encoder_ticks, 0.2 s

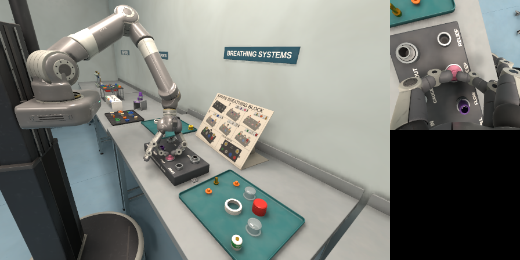R joints -48 56 -50 126 32 31 143, 451 -90 65, -8 -41 -91, -100 -1 9, 7, tips 0 -17 158, 30 99 175, 0 13 160, -30 99 175. Torso joints 850. Base. Camera 355 -786 487, 26 88 -39, 96 -27 4
1503,2688,1481,3480,2413,2398,3677,7,0,-17,158,30,99,175,0,13,160,-30,99,175,850,0,0,2048

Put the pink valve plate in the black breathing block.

1505,2686,1482,3480,2413,2399,3675,0,0,-15,156,30,99,175,0,8,158,-30,99,175,850,0,0,2048
